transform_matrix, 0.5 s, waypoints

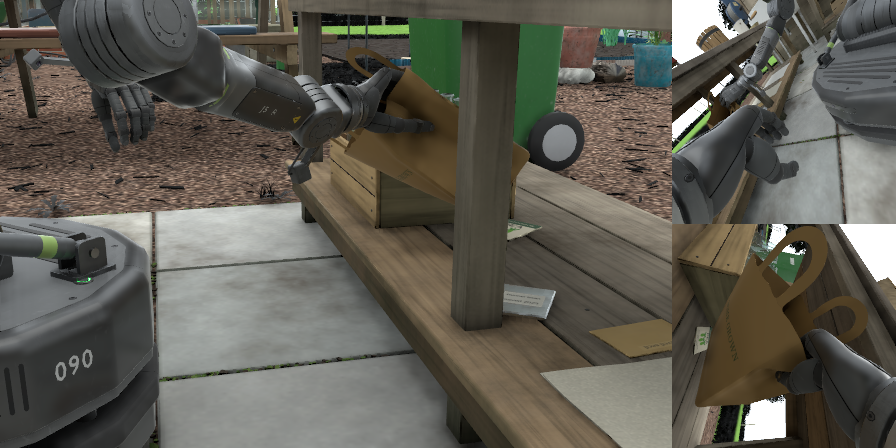R 552 -383 379, 66 -68 -31, 75 57 35, 0, tips 15 43 123, 21 54 125, 4 53 124, -12 53 120, -24 51 106. L 428 117 329, -12 -32 -94, 32 89 -34, 44, tips 15 -17 124, 21 -76 125, 4 -76 125, -12 -77 122, -28 -78 109. Camera -448 -853 550, 81 51 -28, 53 -85 -1
right matrix: 0.059 0.746 0.664 0.552 0.465 0.568 -0.679 -0.383 -0.884 0.348 -0.313 0.379; gripper: 0.000; thumb: 0.015 0.043 0.123; index: 0.021 0.054 0.125; middle: 0.004 0.053 0.124; ring: -0.012 0.053 0.120; little: -0.024 0.051 0.106
left matrix: -0.941 0.319 -0.115 0.428 0.339 0.886 -0.317 0.117 0.001 -0.337 -0.942 0.329; gripper: 0.044; thumb: 0.015 -0.017 0.124; index: 0.021 -0.076 0.125; middle: 0.004 -0.076 0.125; ring: -0.012 -0.077 0.122; little: -0.028 -0.078 0.109

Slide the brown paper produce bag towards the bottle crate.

right matrix: 0.066 0.748 0.661 0.553 0.461 0.564 -0.685 -0.385 -0.885 0.350 -0.307 0.383; thumb: 0.016 0.047 0.121; index: 0.021 0.050 0.123; middle: 0.004 0.052 0.124
left matrix: -0.941 0.319 -0.116 0.428 0.339 0.886 -0.316 0.117 0.002 -0.336 -0.942 0.329; index: 0.021 -0.076 0.126
